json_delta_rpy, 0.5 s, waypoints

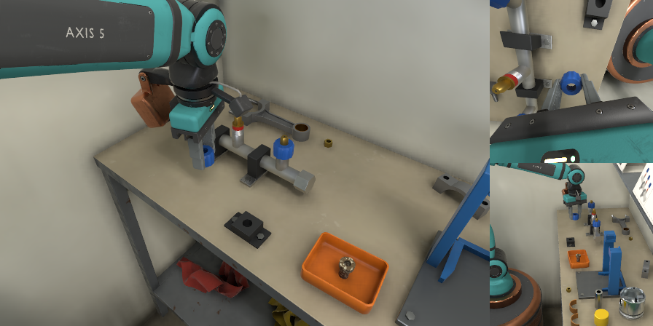R 505 2 84, 1 0 -100, -98 -18 -1, 36. Camera 135 -295 478, 65 37 -66, 49 -87 -1

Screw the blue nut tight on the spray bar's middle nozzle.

{"arm": {"position": {"x": 89.3, "y": -14.7, "z": 60.0}, "rotation": {"roll": -0.3, "pitch": 0.3, "yaw": 21.0}, "grip": 0.00}}
